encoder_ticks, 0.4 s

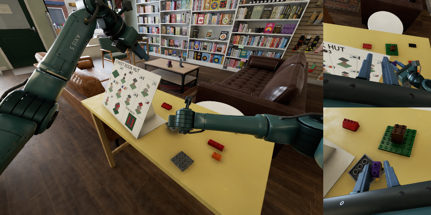R joints 82 25 -95 97 -146 76 86, 594 -77 54, 73 -6 -68, -7 -100 2, 29. L joints 87 16 -36 67 -114 91 -7, 640 84 342, 50 -50 -71, -72 -70 -1, 22. Torso joints 265. Base. Camera 118 2 453, 84 2 -55, 3 -100 0
2983,2332,962,3155,386,2913,3031,29,3040,2231,1636,2810,747,3083,1968,22,265,0,0,2048

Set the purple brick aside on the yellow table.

2999,2429,961,3194,449,2728,2833,29,3039,2231,1636,2811,746,3082,1969,22,265,0,0,2048
